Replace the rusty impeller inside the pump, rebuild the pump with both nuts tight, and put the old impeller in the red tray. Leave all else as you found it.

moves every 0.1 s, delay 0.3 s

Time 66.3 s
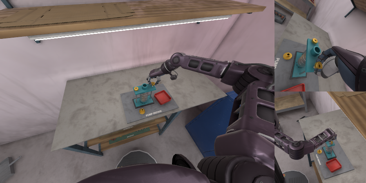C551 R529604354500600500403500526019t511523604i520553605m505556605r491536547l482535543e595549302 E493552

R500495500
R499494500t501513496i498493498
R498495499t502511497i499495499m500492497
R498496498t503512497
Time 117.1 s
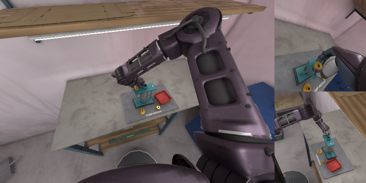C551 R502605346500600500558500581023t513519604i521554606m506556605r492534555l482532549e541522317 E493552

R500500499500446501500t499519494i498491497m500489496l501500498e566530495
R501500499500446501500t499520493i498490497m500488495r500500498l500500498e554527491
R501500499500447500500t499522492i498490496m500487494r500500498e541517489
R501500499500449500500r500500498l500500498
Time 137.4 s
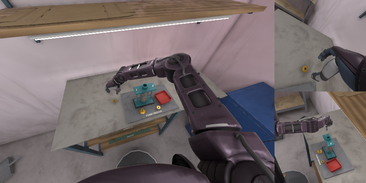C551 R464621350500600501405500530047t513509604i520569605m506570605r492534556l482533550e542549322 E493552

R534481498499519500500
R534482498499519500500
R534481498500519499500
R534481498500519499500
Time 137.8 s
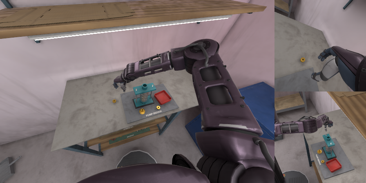C551 R478611350500600501416499554047t513509604i520569605m506570605r492534556l482533550e556538320 E493552

R534480498500519499500e528487487
R534481498500518500500e526487486
R534481498500518500500
R534483499500518499500
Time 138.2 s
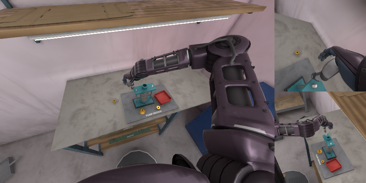C551 R493604350500600500434500575047t513509604i520569605m506570605r492534556l482533550e569535316 E493552

R533491499500518499500
R529502499499516500500
R517517499499510500500
R506527499e501513503
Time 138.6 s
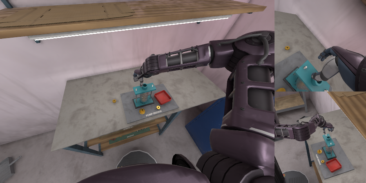C551 R507596350500600501456499590047t513509604i520569605m506570605r492534556l482533550e579530310 E493552

R499526499
R498518499
R498509499
R499502499
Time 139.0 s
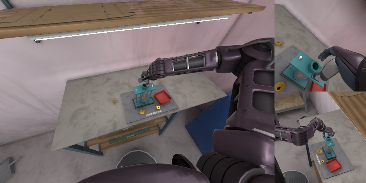C551 R516601350500600500470500595047t513509604i520569605m506570605r492534556l482533550e584534309 E493552

hold
hold
Rt500505500i500495500m500495500
hold
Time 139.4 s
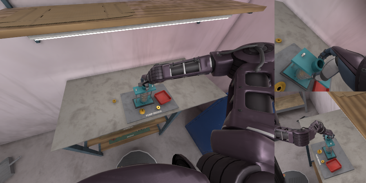C551 R516606350500600500470500595047t513509604i520569605m506570605r492534556l482533550e583536310 E493552

Rt500505500i500495500m500495500
Rt500504500i500495500m500495500
Rt500504500m500495500
Rt500504500i500496500m500495500
Rt500504500i500501500m500495500
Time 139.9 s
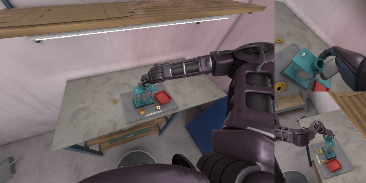C551 R516606350500600500470500595038t513514604i520564605m506565605r492534556l482533550e583536310 E493552

Rt500505499i500498500m500497499
Rt501516496i499492498m499492497r500500498l500500498
Rt502525492i499487497m499488495
R499498499t501519495i499490498m500490496r500500497
R499495499t502521494i499489498m500489496l501500498
R499488499m500488496r499500498
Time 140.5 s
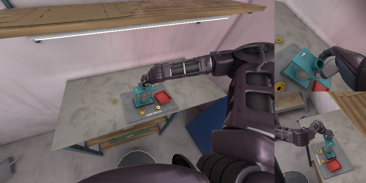C551 R516606350500600500470500595030t513518604i520561605m505560605r492534555l482533550e583536310 E493552

R499479499t502524492i499488497m499487495r499500498l501500498
R501469501t502527491i498486497m499486495r500500498l500500498
R506461505t502529490i498485496r500500498l500500498e505478490
R514469515r500500498l500500498e509483489
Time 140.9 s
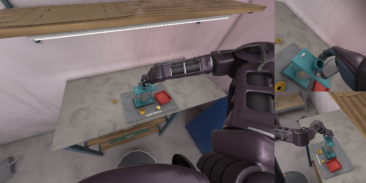C551 R516605350500600499470501595029t513519604i520560605m505559605r492534552l483533547e583536309 E493552

R525491527r500500498e510498492
R531511534r500501498l500501499
R532515536
R532515536
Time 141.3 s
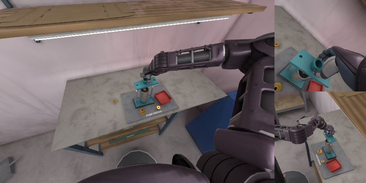C551 R519593353500600500470500595028t514519604i521561606m504558605r492533550l482533545e586529306 E493552

R532515535
R531519533
R529523531e494516508
R521532524e493524509
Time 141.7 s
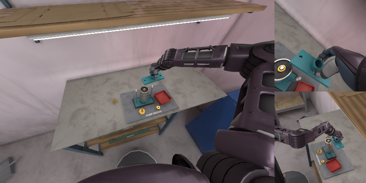C551 R532599368500600499469501595028t513519605i521561606m504558605r492534548l482534544e588534305 E493552

R510541512e494531508
R502549502e493531507
R499550498
R498547497
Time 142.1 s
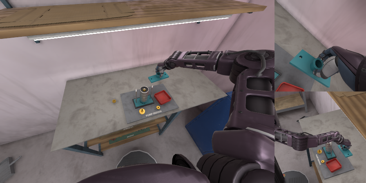C551 R544611381500600499470501595028t513519605i521561606m504558605r492534548l482534544e587542308 E493552

R498542498
R498532498
R499521498t501528489i497484495m501488495r500501499l500501499
R498509498
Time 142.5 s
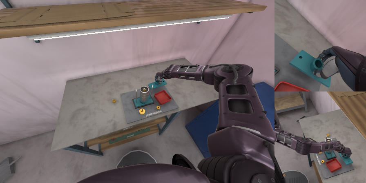C551 R545632382500600499470501595028t513519605i521561606m504558605r492534548l482534544e583555310 E493552

hold
hold
hold
R499501499t502523493i499489497m500492497r500501500
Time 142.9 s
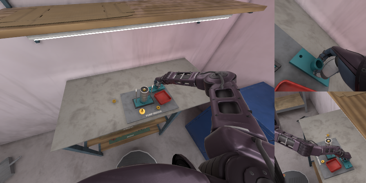C551 R545642382500600500470500595028t512519604i520560605m505558605r492535547l482534543e580562311 E493552

Rt501508498i500496499m500497499
R499501499t500499500i500502500m500501500r500499500
Rt500497500i499504500m500503500r500499500
Rt500496500i499505500m500505500
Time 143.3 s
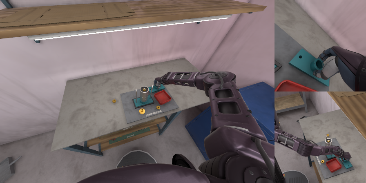C551 R545643383500600500470500595028t511518604i520559605m505557605r492535547l482535543e580562312 E493552

R499499499t501484499i500516500m500518500r500500503l500500502
R499493498t501483500i500516501m500519501r500499503l500499503
R499485498t501488500i500511500r500499506l500498505e504489500
R499471499i500504500m500505500e508480498
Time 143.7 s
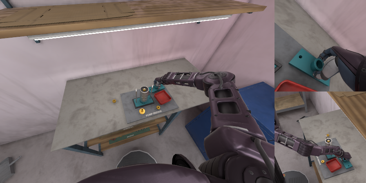C551 R545643383500600500470500595035t511515604i519563605m505561605r492535547l482535543e580562312 E493552

R500460499t501500500l500500503e511474496
R499451498t500501500r499500502l501500502
R499446498
R497445497
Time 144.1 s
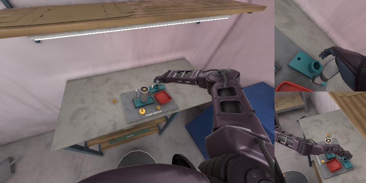C551 R545637382500600500470500595067t512499604i520578605m505579606r492534553l482533548e581558311 E493552

R494448494r500500501l500500501
R484460482e508476492
R472474469e506480493
R465485461e503485495
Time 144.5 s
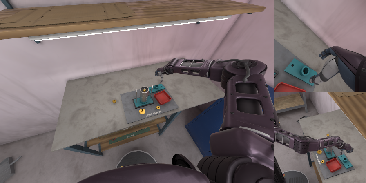C551 R544617382500600500470500595067t513500604i520579606m505579605r491534555l482533550e587547309 E493552

R463489459e500490498
R462492459
R463494459
R465501462500500500500
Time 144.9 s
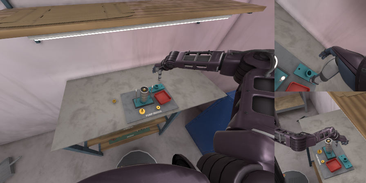C551 R535604372500600500470500595067t513500604i520579606m505579605r491534556l482533550e589538306 E493552

R469510466
R480522478
R491531491
R499528498e497514504
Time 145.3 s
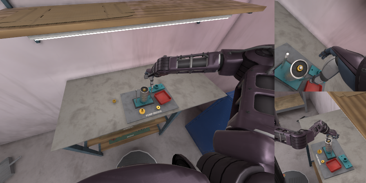C551 R520602355500600501470499595067t513500604i520579606m505579605r491534556l482533550e587536307 E493552

R500519499
R499508499
hold
hold
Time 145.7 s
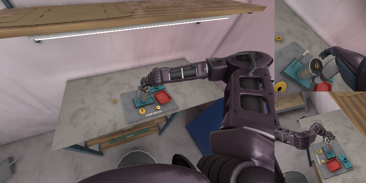C551 R516612350500600500470500595067t513500604i520579606m505579605r491534556l482533550e584543310 E493552

hold
Rt500506500i500496500m500495500
hold
Rt500506500i500496500m500495500
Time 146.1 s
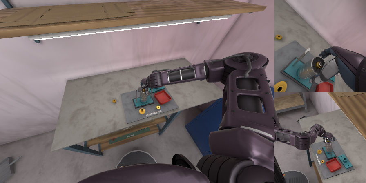C551 R516614350500600500470500595067t513500604i520579606m505579605r491534556l482533550e583544311 E493552

Rt500506500i500496500m500495500
Rt500505500i500496500m500495500
Rt500500501i500496500m500499500
Rt500506500i500499500m500498499
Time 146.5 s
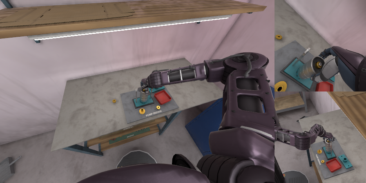C551 R516614350500600500470500595055t513506604i520574606m505573605r491534556l482533550e583544311 E493552

Rt501518499i500494500m500492499r500500498l500500498
Rt502530494i499488499m500487497l501500498
Rt502532493i499485499m500484497r500500497l501500498
R499499499i499484499m500483497l501500498
R499495499i499484498r500500498
R499489499r500500498l500500498
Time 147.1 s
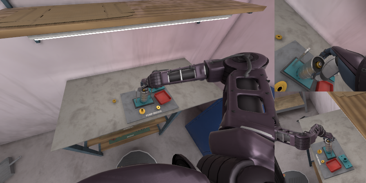C551 R516614350500600500470500595051t513509605i520573605m505572605r492534554l482533549e583544311 E493552

R498477499m499483496r500500498l500500498
R498467499
R497455499r500500498l500501498
R493452497e499471494
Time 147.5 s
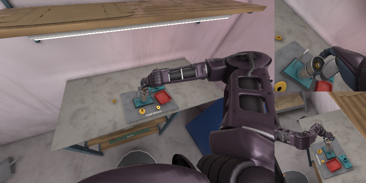C551 R516612350500600500470500595051t513509605i520572605m506572605r492533551l482533546e583543310 E493552

R477469491e484477504
R460491486r500501498l500501499e469488515
R450506485
R448512485
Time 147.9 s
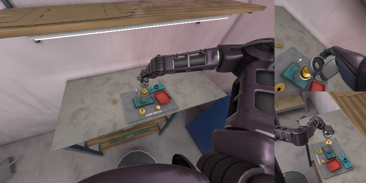C551 R513594349500600500470500595051t513509605i520572605m505571605r492533549l482534544e584533308 E493552

R449514484
R451515482e450509515
R450515482t502531493r500501499l500501499e446506511
R451516483e447506507
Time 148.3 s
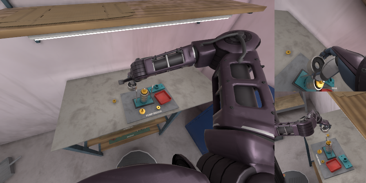C551 R494597343500600500470500595051t513509605i520572605m505571605r492534548l482535543e568532316 E493552

R459524486e456516505
R470535489e464525503
R485546494e476532502
R496551498e488537502
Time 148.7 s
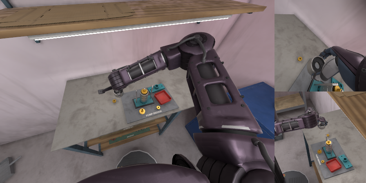C551 R474604337500600500470500595051t513509605i520572605m505571605r492535547l482535543e547535321 E493552

R500553499
R501552499
R501549498
R500542498e500537495
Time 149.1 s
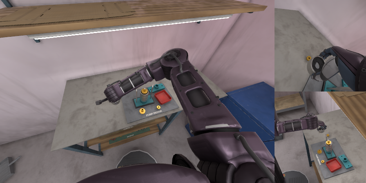C551 R468624335500600500470500595051t513509605i520572605m505571605r492535547l482536542e536548322 E493552

R500529499e502530495
R500517499e503521496
R500507499e502512497
Re501504499
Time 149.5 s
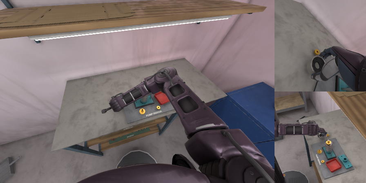C551 R468643334500600500470500595051t513509605i520572605m505571605r492535547l482536542e534564320 E493552

hold
hold
Rt501524496i498488499m501488498r500501500
Rt500508500i499496500m500496500
Rt500499500i500501500m500501500r500499500
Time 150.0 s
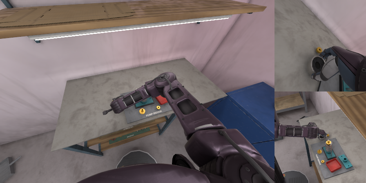C551 R468646335500600500470500595051t513508605i520572605m505572605r492536547l482536542e535570319 E493552

Rt500497500i501503500m499503500r500499500
R500500499t500496500i501505500m500505500
R500499499t500490499i500509500m500509500r500500503l500499503
R500494499t500493500i500505500m501505500r500499503l501497504
R499486499t500497500i500501500r500499506l500499503
R499473499i500498500m500499500l501498503
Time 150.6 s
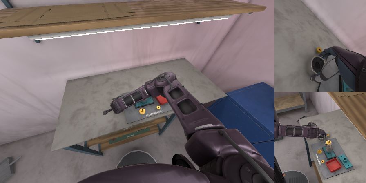C551 R469646335500600500470500595060t512504605i520576605m505576605r492535547l482535543e535569319 E493552

R499461499m500499500r500500502e505473506
R502452500500501500500r500500502l501499502e507466506
R505450501500503500500e511464505
R517457504500509499500l500500501e512464503
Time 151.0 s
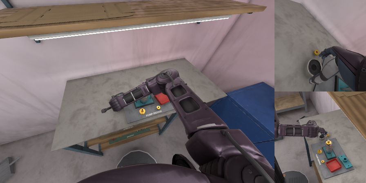C551 R468638335500600500470500595068t512499605i520579605m505580605r492534553l482533547e536566320 E493552

R528467508500515499500r500500501l500500501
R535474511500518500500e512456498
R537479511500519500500e510452496
R537480511500519499500t500501500l500501501e511457494
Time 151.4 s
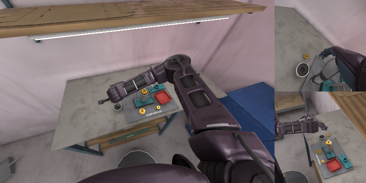C551 R473620336500600501478499598068t512499605i520579605m505579605r492534554l482532549e540552322 E493552

R536481510500519499500e511463492
R537480511500520500500e513467491
R537480511500520500500e513470490
R537480511500519499500e513472489
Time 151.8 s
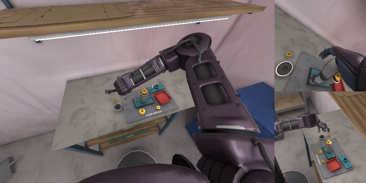C551 R489611341500600500505500600067t512499605i520579605m505579605r492534555l482533550e546535321 E493552

R536481511500519499500e516479490
R533482510500518499500e519485491
R529485509500515499500e514487492
R519493505500510500500e505489494
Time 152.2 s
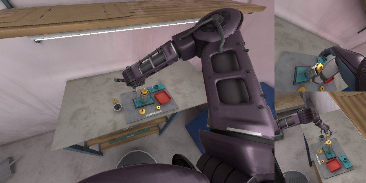C551 R505603346500600500533500594067t512500605i520579605m505579605r492534555l482533550e552522317 E493552

R508502502500505500500e498494498
R501504500e496499500
hold
R499500499
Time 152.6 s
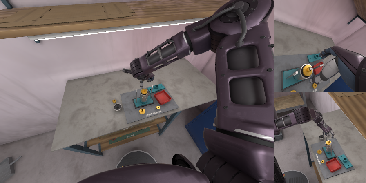C551 R515598350499600500550500587067t512500605i520579605m505579605r492534555l482533550e557516313 E493552

R500500499
hold
hold
hold
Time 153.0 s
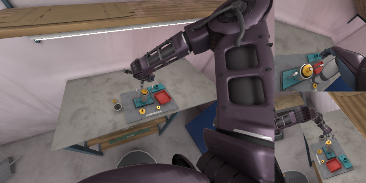C551 R516599350500600500551500586067t512500605i520579605m505579605r492534555l482533550e556516313 E493552

R498500499500498500500
R499501499500495500500
R499505498500490500500
R499509498500486500500
R499512499500482500500e517514502
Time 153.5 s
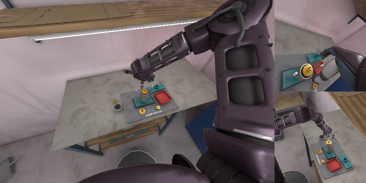C551 R516600350500600500549500587067t512500605i520579605m505579605r492534555l482533550e557516313 E493552

R499514500500481500500e524523503
R500515500500480500500e529528502
R500514500500480500500e527531501
R499514499500480500500e526530499
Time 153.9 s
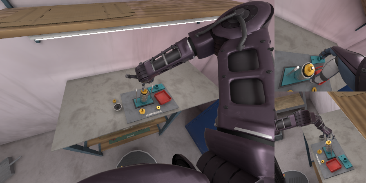C551 R516604350500600500529500596067t512500605i520579605m505579605r492534555l482533550e561519314 E493552

R499514499501480500500e525531497
R499514499501480500500e523526495
R499515499500480500500e518519495
R499516499500483500500e513517496
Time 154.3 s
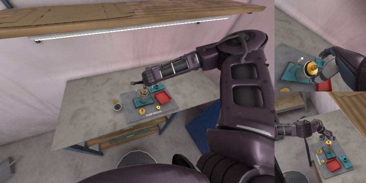C551 R515610350500600500500500600067t512500605i520579605m505579605r492534555l482533550e572531314 E493552

R499516499500487501500e512518496
R499516499500493501500e507517498
R500514499
R499509499
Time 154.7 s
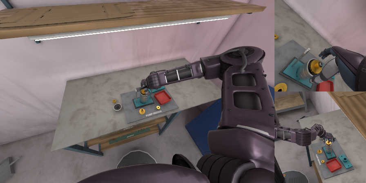C551 R516617350501600500474500597067t512500605i520579605m505579605r492534555l482533550e579540313 E493552

R499503499500500500500
hold
R499499499
Rt500504500i500495500m500495500
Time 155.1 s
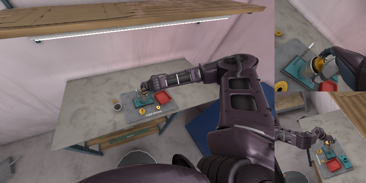C551 R516622350500600500470500595067t512500605i520579605m505579605r492534555l482533550e581546312 E493552

hold
Rt500504500i500495500m500495500
Rt500504500i500495500m500495500
Rt500504500i500495500m500495500
Rt500499500i500495500m500495500
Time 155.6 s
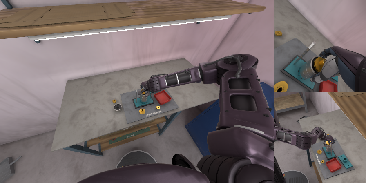C551 R516622350500600500470500595059t513503605i520575605m505575605r492534555l482533550e581546312 E493552

Rt500499500i499500500m500499500
Rt501516499i499493500m500493499r500500499l500500499
Rt502534495i499486499m500487497r500500498l500500498
Rt504544488i499479496m500481494r500500497
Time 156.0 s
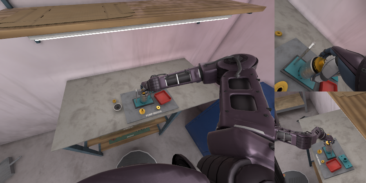C551 R516622350500600500470500595055t512503605i520570605m505570606r492534555l482533550e581546312 E493552

R499499499m499480494l501500498
R499496499t504542487i498477495m499478493r500500498l501500498
R499493499r500500498
R499490499r500500498l500500498
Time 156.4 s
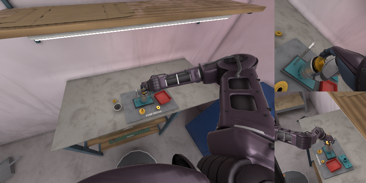C551 R516622350500600500470500595050t513507605i521570605m505570605r492534553l482533548e581546312 E493552

R499489499
R499487499m500479494r499500498l500500498
R499485499
R498477499
